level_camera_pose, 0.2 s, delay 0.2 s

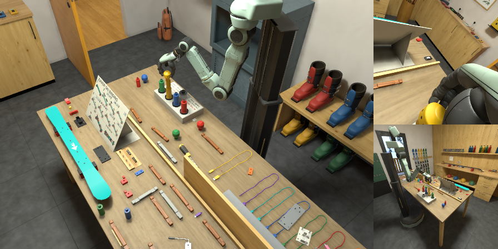R -124 1173 1619, 0 100 -1, -91 0 42, 39, tips 19 25 149, 31 83 150, 8 84 150, -13 51 68. Base. Camera 2298, 0 71 71, 100 0 0
R469793655500600499409500542039t500500500i500500500m500500500r500500500 B500500500

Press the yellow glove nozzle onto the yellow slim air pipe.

R469797669500600500411500546024t500513498i500495499m500494498r500499501
